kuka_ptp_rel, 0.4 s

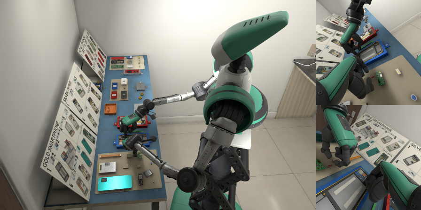R joints 25 14 -41 80 44 -36 -15, 523 46 885, 17 31 -94, 69 64 34, 0, tips 21 44 80, 17 48 125, 6 44 74, -10 40 66, -22 39 59. L joints 18 40 -34 98 63 -58 -35, 440 148 876, 0 0 -100, -51 86 0, 6, tips 17 -32 106, 18 -62 108, 6 -43 75, -10 -40 66, -21 -39 60. Torso joints 384. Base. Camera 88 1031 1941, 19 -76 -62, -97 -26 2

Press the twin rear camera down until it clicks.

R: PTP_REL {A1 0.32, A2 -0.49, A3 -0.13, A4 -0.73, A5 -0.09, A6 0.17, A7 -0.09}
R: SET_index({index_x 0.2, index_y -1.0, index_z -0.4})
L: GRIP(6.2)
